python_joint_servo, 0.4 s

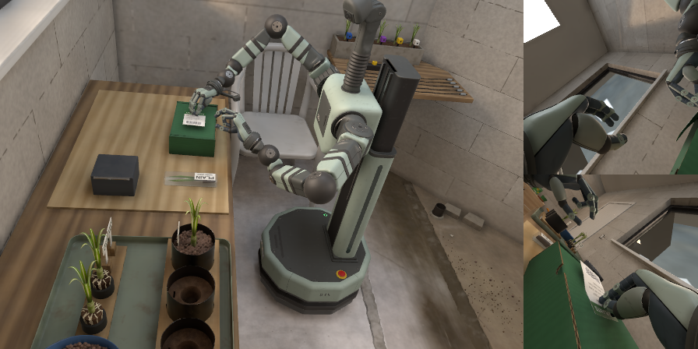R joints 131 16 12 99 -46 11 -56, 590 -23 92, 40 52 -75, 45 61 66, 0, tips 11 40 102, 18 40 105, 3 42 105, -10 38 102. L joints 96 62 52 132 -65 21 -141, 513 136 165, 92 -34 -19, -9 30 -95, 22, tips 13 -22 105, 20 -56 105, 5 -57 105, -8 -34 56. Torso joints 546. Base. Camera 555 1327 903, -14 -77 -62, -99 7 13
right.servo_j([2.288, 0.282, 0.212, 1.726, -0.798, 0.188, -0.969])
right.gripper.move(0.000)
right.move_thumb(0.011, 0.040, 0.102)
right.move_index(0.018, 0.040, 0.105)
right.move_middle(0.003, 0.042, 0.105)
right.move_ring(-0.010, 0.038, 0.102)
left.servo_j([1.668, 1.075, 0.903, 2.307, -1.137, 0.359, -2.453])
left.gripper.move(0.022)
left.move_thumb(0.013, -0.022, 0.105)
left.move_index(0.020, -0.056, 0.105)
left.move_middle(0.005, -0.057, 0.105)
left.move_ring(-0.008, -0.034, 0.056)
torso.move(0.546)
base.move(0.000, 0.000, 0.000)

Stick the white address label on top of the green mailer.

right.servo_j([2.275, 0.277, 0.212, 1.717, -0.792, 0.183, -0.965])
right.move_thumb(0.013, 0.041, 0.101)
right.move_index(0.017, 0.036, 0.103)
right.move_middle(0.004, 0.037, 0.104)
left.servo_j([1.773, 1.229, 0.876, 2.387, -1.020, 0.329, -2.385])
left.gripper.move(0.021)
left.move_thumb(0.013, -0.023, 0.105)
